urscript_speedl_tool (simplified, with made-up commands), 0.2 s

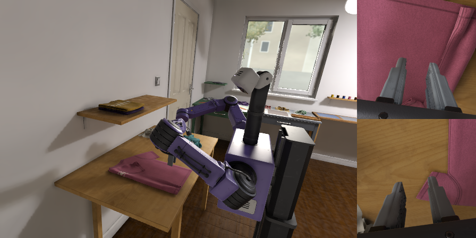R -9 526 1170, -28 95 11, -37 0 -93, 33. L 3 535 938, -7 100 3, -38 0 -93, 30. Base. Camera 638, 2 29 96, 100 -7 0

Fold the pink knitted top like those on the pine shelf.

right: speedl(in_tool([-0.168, -0.010, 0.103, -0.01, -0.33, 0.01]), a=5)
right: rq_move(164)
left: speedl(in_tool([0.118, -0.118, 0.035, 0.00, 0.23, 0.00]), a=5)
left: rq_move(173)
set_base([0.000, 0.000, 0.00])
